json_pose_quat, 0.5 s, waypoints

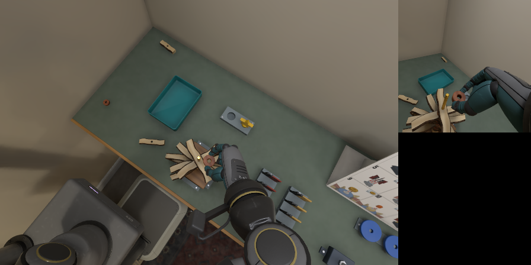R 457 -142 336, -14 40 -91, 94 34 0, 12, tips 13 21 105, 13 54 106, 5 37 58. Base. Camera 417 -138 729, 19 13 -97, 57 -82 0
{"arm": {"position": [0.457, -0.142, 0.336], "rotation": [0.176, -0.562, -0.799, -0.123], "gripper": 0.012, "thumb": [0.013, 0.021, 0.105], "index": [0.013, 0.054, 0.106], "middle": [0.005, 0.037, 0.058]}, "base": [0.000, 0.000, 0.000]}

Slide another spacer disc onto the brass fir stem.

{"arm": {"position": [0.452, -0.122, 0.334], "gripper": 0.000, "thumb": [0.013, 0.026, 0.104], "index": [0.014, 0.049, 0.105]}, "base": [0.000, 0.001, 0.000]}
